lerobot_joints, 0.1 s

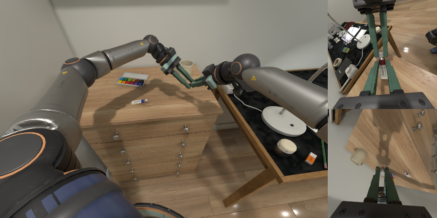R joints 95 -12 -97 48 -73 40 141, 561 240 146, 30 68 -67, -93 6 -36, 13. L joints 82 55 -80 65 -48 71 -101, 570 268 127, 23 -74 -63, -92 4 -39, 20. Torso joints 317. Camera 104 50 479, 55 43 -71, 61 -79 0
{"right_j1.pos": 95.4, "right_j2.pos": -12.0, "right_j3.pos": -96.9, "right_j4.pos": 48.4, "right_j5.pos": -73.3, "right_j6.pos": 40.0, "right_j7.pos": 141.2, "right_grip.pos": 16, "left_j1.pos": 82.5, "left_j2.pos": 55.3, "left_j3.pos": -79.9, "left_j4.pos": 64.8, "left_j5.pos": -47.8, "left_j6.pos": 70.9, "left_j7.pos": -101.4, "left_grip.pos": 25, "t1.pos": 317.3}

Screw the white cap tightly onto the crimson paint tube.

{"right_j1.pos": 95.6, "right_j2.pos": -12.2, "right_j3.pos": -97.4, "right_j4.pos": 48.2, "right_j5.pos": -72.6, "right_j6.pos": 39.9, "right_j7.pos": 148.4, "right_grip.pos": 13, "left_j1.pos": 82.5, "left_j2.pos": 55.3, "left_j3.pos": -79.9, "left_j4.pos": 64.8, "left_j5.pos": -47.8, "left_j6.pos": 70.9, "left_j7.pos": -101.4, "left_grip.pos": 23, "t1.pos": 317.4}
